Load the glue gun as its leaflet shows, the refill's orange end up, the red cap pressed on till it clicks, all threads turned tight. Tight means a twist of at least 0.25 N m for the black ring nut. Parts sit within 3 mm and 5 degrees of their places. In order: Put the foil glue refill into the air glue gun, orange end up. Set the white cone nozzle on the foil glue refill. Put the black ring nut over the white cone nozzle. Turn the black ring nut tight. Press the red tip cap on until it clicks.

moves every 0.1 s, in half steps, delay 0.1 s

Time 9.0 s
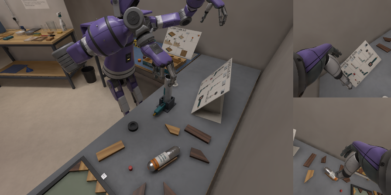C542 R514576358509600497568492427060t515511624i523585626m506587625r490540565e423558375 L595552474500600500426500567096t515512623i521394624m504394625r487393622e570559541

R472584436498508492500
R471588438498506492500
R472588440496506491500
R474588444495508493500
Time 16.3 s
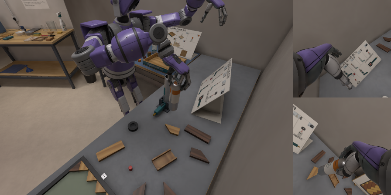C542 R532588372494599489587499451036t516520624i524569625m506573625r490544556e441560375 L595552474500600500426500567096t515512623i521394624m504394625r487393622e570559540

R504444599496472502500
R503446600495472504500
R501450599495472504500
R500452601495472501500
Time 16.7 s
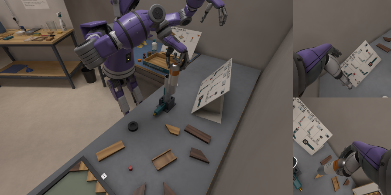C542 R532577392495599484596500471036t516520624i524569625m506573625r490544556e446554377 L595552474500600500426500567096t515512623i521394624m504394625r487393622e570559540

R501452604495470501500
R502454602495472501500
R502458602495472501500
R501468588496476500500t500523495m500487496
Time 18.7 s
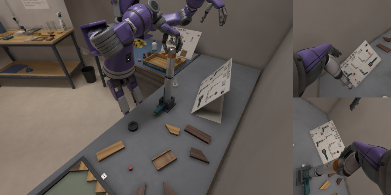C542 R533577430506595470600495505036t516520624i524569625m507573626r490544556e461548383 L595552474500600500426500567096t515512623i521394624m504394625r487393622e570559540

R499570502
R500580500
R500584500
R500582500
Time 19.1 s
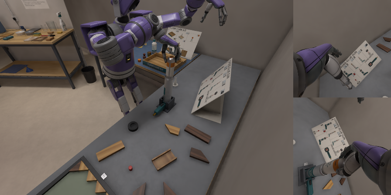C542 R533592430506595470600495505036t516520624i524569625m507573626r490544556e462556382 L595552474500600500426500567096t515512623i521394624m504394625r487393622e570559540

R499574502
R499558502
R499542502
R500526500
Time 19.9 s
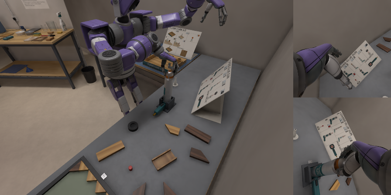C542 R533612430506595470600495505037t516520624i524570625m507573626r490544556e462568381 L595552474500600500426500567096t515512623i521394624m504394625r487393622e570559540

Rt500511498i500496499m500493498
Rt501500500i501500500m501500500
R500498500t500499500i501501500m501501500
Rt500499500i500502500m500502500
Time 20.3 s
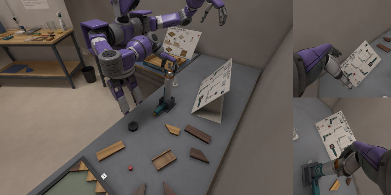C542 R533612430506595470600495505038t516519625i524570625m506574626r490544556e462568381 L595552474500600500426500567096t515512623i521394624m504394625r487393622e570559540

Rt499499500
Rt499500500i500503500m499500500r500498504
Ri500502500r500497506
Rr500497507
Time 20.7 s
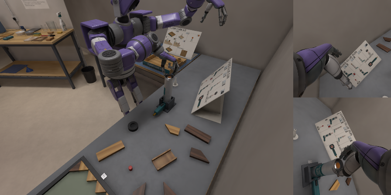C542 R533612430506595470600495505041t515518625i524572625m506576626r490543557e462568381 L595552474500600500426500567096t515512623i521394624m504394625r487393622e570559540

Rt500501500r500499505
Rr500500504
hold
R500492500t500495500i500506500m500505499r500500502
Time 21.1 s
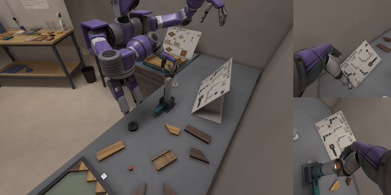C542 R533612430506595470600495505041t515519625i524574625m506575626r490540564e462568381 L595552474500600500426500567096t515512623i521394624m504394625r487393622e570559540

R498476499t500491500i500510500m500509499
R502454508t500492500
R509432521503498499500
R518444545506494501500m500501500
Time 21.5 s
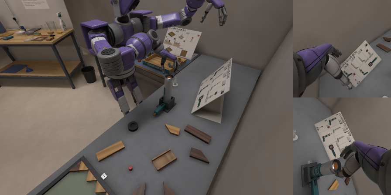C542 R533607430506595470600495505055t515512625i524582625m506582625r490540566e462565381 L595552474500600500426500567096t515512623i521394624m504394625r487393622e570559540

R530480572510492503500
R539518589510490503500
R541538594511490501500
R537548588511490501500
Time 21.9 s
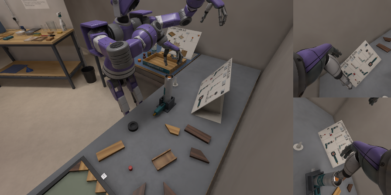C542 R539602444506597476599496510058t515510625i524583625m506583625r490540566e473561388 L595552474500600500426500567096t515512623i521394624m504394625r487393622e570559540

R537556585512490502500
R534560582510492503500
R533564579510492503500
R533568579511490501500
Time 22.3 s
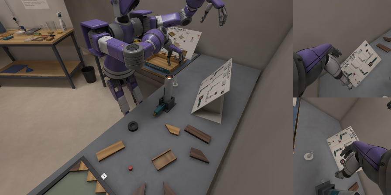C542 R547613463505599484599498516058t515510625i524583625m506583625r490540566e486569399 L595552474500600500426500567096t515512623i521394624m504394625r487393622e570559540

R532570573511490501500
R529576570512490502500
R530580565512490502500e514574552
R526584556510492503500e504586550
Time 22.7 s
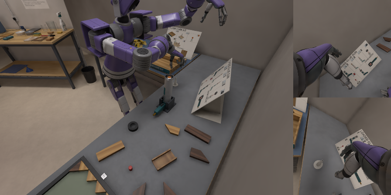C542 R553628479503600492597499523058t515510625i524583625m506583625r490540566e493579410 L595552474500600500426500567096t515512623i521394624m504394625r487393622e570559540

R521590549510492503500e493592549
R513580533508492502500e486578536
R509562517506494501500e486554520
R504538505
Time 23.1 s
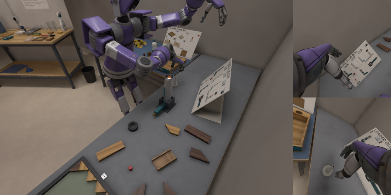C542 R558646490500600498596500529058t515510625i524583625m506583625r490540566e493596420 L595552474500600500426500567096t515512623i521394624m504394625r487393622e570559541

hold
hold
hold
hold
R498516499502500501500
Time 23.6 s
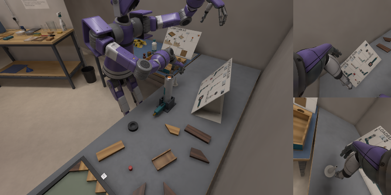C542 R558651491500600500595500530058t515510625i524583625m506583625r490540566e492599421 L595552474500600500426500567096t515512623i521394624m504394625r487393622e570559540

R497534501e486530508
R498558499e477550517
R498574499e476550518
R498580499e476546521
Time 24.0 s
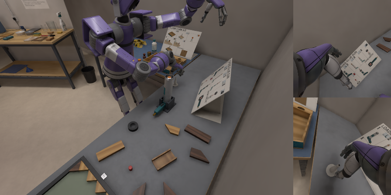C542 R558657491500600501595500530058t515510625i524583625m506583625r490540566e489605423 L595552474500600500426500568096t515512623i521394624m504394625r487393622e570559540

R499570502e474548525
R499554502e478538522
R500536500e489522512
R500518500
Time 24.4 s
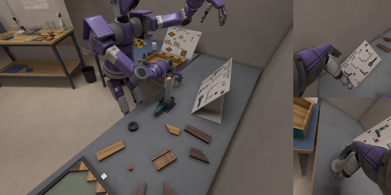C542 R558672491499600500595500530058t515510625i524583625m506583625r490540566e485614427 L595552474500600500426500567096t515512623i521394624m504394625r487393622e570559540

R500506500
hold
hold
Rt500503500i500497500m500498500
Rt500508500i500491500m500492500
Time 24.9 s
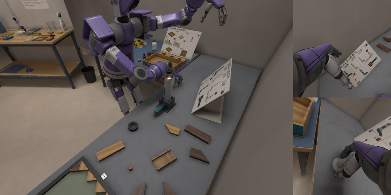C542 R558674491500600501595500530058t515510625i524583625m506583625r490540566e484615428 L595552474500600500426500567096t515512623i521394624m504394625r487393622e570559540

Rt500512500i500488500m500488500
Rt500511500i500488500m500488500
Rt500511500i499488500m500488500
Rt500510500i499488500m500488500
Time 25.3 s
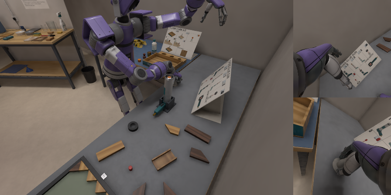C542 R558674491500600501595500530034t515522625i524570625m506571625r490540566e484615428 L595552474500600500426500567096t515512623i521394624m504394625r487393622e570559540

Rt500511500i500490500m500489500
Rt500505500i500495500m500495500
Rt500504498i500499499m500499499
Rt501509496i499497498m500497497r500500498
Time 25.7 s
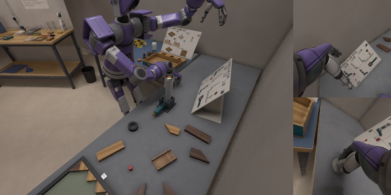C542 R558674491500600501595500530020t515527626i524562626m506563626r490540566e484615428 L595552474500600500426500567096t515512623i521394624m504394625r487393622e570559540

Rt501515495i499494498m500494497r500500497
hold
R500498500i499493498r500500497
R500486500r500500497
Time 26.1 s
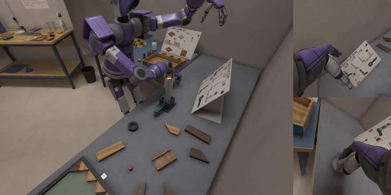C542 R558674491500600501595500530018t515529624i524562625m506563625r490540563e484615428 L595552474500600500426500567096t515512623i521394624m504394625r487393622e570559540

R500468500m500493497
R501442498500506500500r500500497
R499422497500514500500
R498406492500522500500
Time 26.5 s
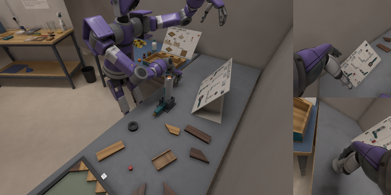C542 R558665491500600501596500527018t515529624i524561625m506563625r490540560e485613426 L595552474500600500426500568096t515512623i521394624m504394625r487393622e570559540

R495398488500526500500r500501498e524454482
R493398480499528502500e530434476
R490396473499530502500e532422472
R488400465499530502500r500501498e529412466
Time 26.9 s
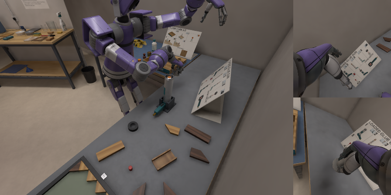C542 R557644487500600501600500508018t515529624i524561625m506563625r490541557e490604422 L595552474500600500426500568096t515512623i521394624m504394625r487393622e570559540

R484402459499528502500e523402460
R480406450499528502500e512400459
R479410444499528502500e503394458
R476414438499530502500e493396455
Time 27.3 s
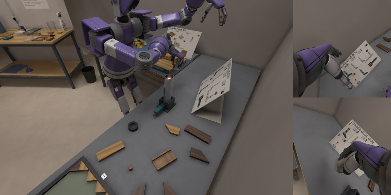C542 R553624478500600501599500487018t515529624i524561625m506563625r490542556e494585414 L595552474500600500426500568096t515512623i521394624m504394625r487393622e570559541

R474422432501530503500e482402455
R473430427502528501500e471424454
R470432419500530500500e464444454
R467442417499528502500e459466454
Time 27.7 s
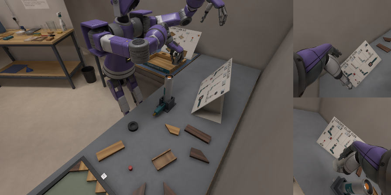C542 R547608464501600501594500467018t515529624i524561625m506563625r490542556e491565404 L595552474500600500426500568096t515512623i521394624m504394625r487393622e570559540

R467444412499528502500e451452453
R466454410501528503500e443446454
R465462409501530503500
R463472408499528502500
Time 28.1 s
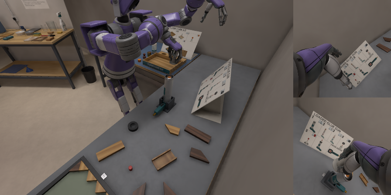C542 R540597445500600501585500448018t515529624i524561625m506563625r490542556e480555394 L595552474500600500426500568096t515512623i521394624m504394625r487393622e570559541

R465480411499526502500
R474494432499520502500t502513497r500501500
R484504459499514502500
R494506483
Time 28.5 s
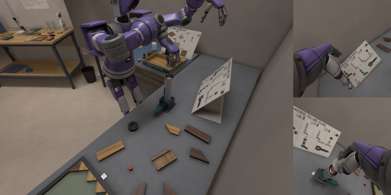C542 R533594429500600501575501434018t516529624i524561625m506563625r490543556e468553386 L595552474500600500426500568096t515512623i521394624m504394625r487393622e570559541

R499502495
hold
hold
R502512501
R502526504
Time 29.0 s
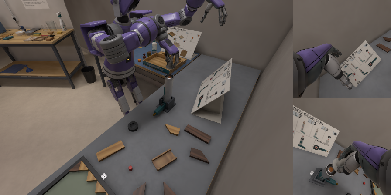C542 R533594427499600501574501433018t516529624i524562625m506563625r490543556e467554385 L595552474500600500426500567096t515512623i521394624m504394625r487393622e570559541

R502544504
R501554503
R500552500
R500540500
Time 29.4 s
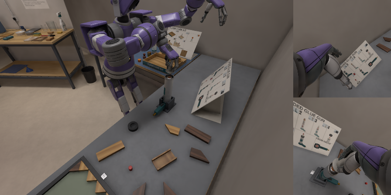C542 R533603428499600501574501433018t516529624i524562625m506563625r490543556e468558385 L595552474500600500426500567096t515512623i521394624m504394625r487393622e570559541

R500532500
R500524500
R500518500
R500512500
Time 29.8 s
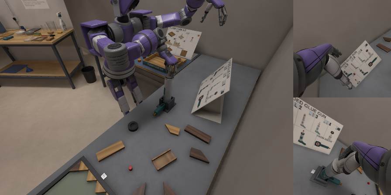C542 R533610428499600501574501433018t516529624i524562625m506563625r490543556e468562385 L595552474500600500426500567096t515512623i521394624m504394625r487393622e570559541

hold
hold
R500502500500502500500t501510497i499495498m500495498
Rt500503499i500498499m500498499
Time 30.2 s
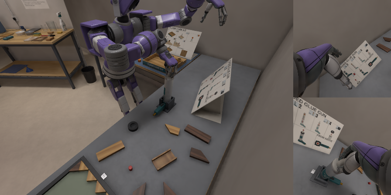C542 R533611428500600501574501433018t516529624i524561625m506562625r490543556e468563385 L595552474500600500426500568096t515512623i521394624m504394625r487393622e570559541

R500502500500504500500t500499500i500501500m500501500
R500498500t500499500i500502500
R500484500500500500500t500498500i500502500m500502500
R500466500500496500500t500498500i500502500m500502500
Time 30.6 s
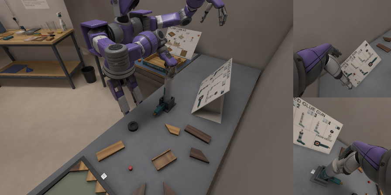C542 R533611428500600501573501431021t516527624i524563625m507564625r490543556e468563385 L595552474500600500426500567096t515512623i521394624m504394625r487393622e570559541

R500436500t500495500i500507500m500506500r500499502
R499412497500500500500t500490500i500512500m500511500r500499505
R496410479500508500500t500486500i500516500m500516500r500497506
R489430455500516500500t499483500i500518500m500518500r500498507e467442493
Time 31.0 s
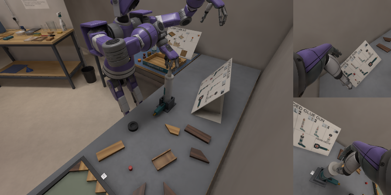C542 R533599428500600501574500432033t516522624i524570625m507570625r490542558e468556385 L595552474500600500426500567096t515512623i521394624m504394625r487393622e570559541

R480468426500522500500t499482500i499518500m500518500r500499505e448460482
R469504409500526500500t500485500i499515500m500515500r500500504
R458532405500528500500
R451544412500530500500i500504500
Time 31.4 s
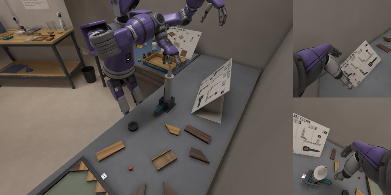C542 R529591414500600501563501422075t515502625i524592625m507592625r490540565e458549382 L595552474500600500426500567096t515512623i521394624m504394625r487393622e570559541

R446552421500530500500
R443556431500528500500
R435562436497528501500
R435562445497528501500
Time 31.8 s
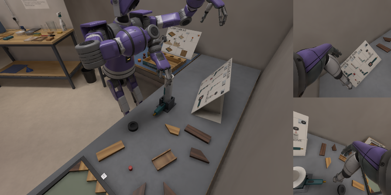C542 R518602397501600501545501410084t515497624i524596625m507596625r490540566e443556376 L595552474500600500426500567096t515512623i521394624m504394625r487393622e570559541

R431566452500528500500
R428572457500530500500
R427572466499528502500
R429572471499528502500
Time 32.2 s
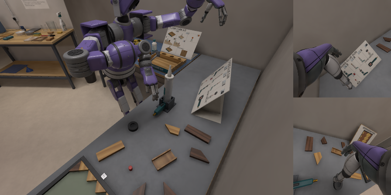C542 R503616386501600501525500403084t515497624i524596625m507596625r490540566e430564374 L595552474500600500426500568096t515512623i521394624m504394625r487393622e570559541

R429578476500528500500
R429580483500528500500
R429584487500528500500e461528508
R433586492499528502500
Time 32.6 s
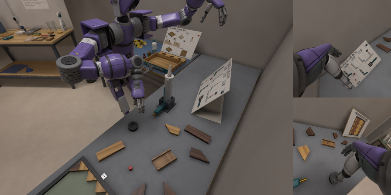C542 R488632381501600500505500400084t515497624i524596625m507596625r490540566e419571375 L595552474500600500426500568096t515512623i521394624m504394625r487393622e570559541

R445588496499528502500
R457586499500526500500
R472572500500520500500
R487546502500514500500
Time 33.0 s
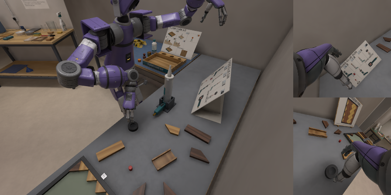C542 R476651380500600500484500401084t515497624i524596625m507596625r490540566e414578376 L595552474500600500426500567096t515512623i521394624m504394625r487393622e570559541

R496522502
R500506500
hold
R500500500
R500502500
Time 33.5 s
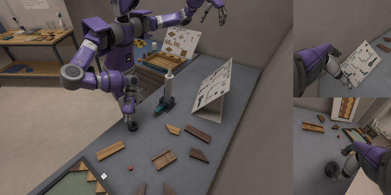C542 R474657380500600500478500402084t515497624i524596625m507596625r490540566e416581377 L595552474500600500426500567096t515512623i521394624m504394625r487393622e570559541

R500512500
R500526500
R501546498
R502562497
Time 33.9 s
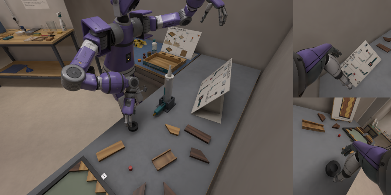C542 R474661380500600500478500402084t515497624i524596625m507596625r490540566e416582377 L595552474500600500426500567096t515512623i521394624m504394625r487393622e570559541

R501564498
R500556500
R500542500
R500530500
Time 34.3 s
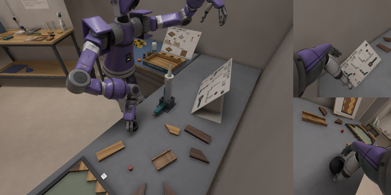C542 R474673380500600500478500402084t515497624i524596625m507596625r490540566e419588378 L595552474500600500426500567096t515512623i521394624m504394625r487393622e570559540

hold
R500504500
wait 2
Rt500503500i500497500m500497500
Rt500508500i500491500m500491500
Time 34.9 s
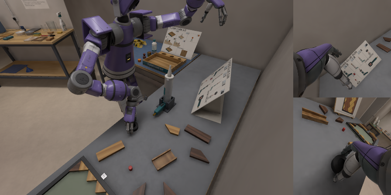C542 R474676380500600500478500402084t515497624i524596625m507596625r490540566e420590378 L595552474500600500426500567096t515512623i521394624m504394625r487393622e570559541

Rt500512500i500487500m500487500
Rt499501500i500499500m500499500
Rt500510500i500495500m500496500r500500499
Rt501523498i499489500m499490499r500500497
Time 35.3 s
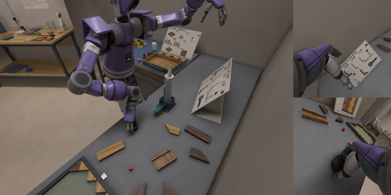C542 R474676380500600500478500402067t515505625i524588625m507588625r490540566e420590378 L595552474500600500426500567096t515512623i521394624m504394625r487393622e570559541

Rt502537494i499480499m499481497
Rt502535493i499482498m499482496r500500497
R500498500i499481497m500481496r500500497
R500484500t502531494i499483498m500483497
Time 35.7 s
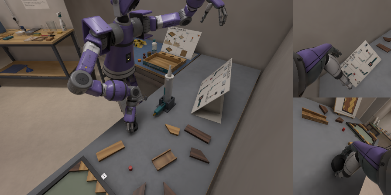C542 R474676380500600500478500402059t515510625i524584626m506585625r490540563e420590378 L595552474500600500426500567096t515512623i521394624m504394625r487393622e570559541

R502466501499498502500t502527495i499486498m500486497r500500497
R508442498500488500500t501522497i499489499m500489498r500501497e487464490
R515422495500474500500t501517498i499492500m500492499
R530412487500464500500t501512499i499494500m500494499r500501497
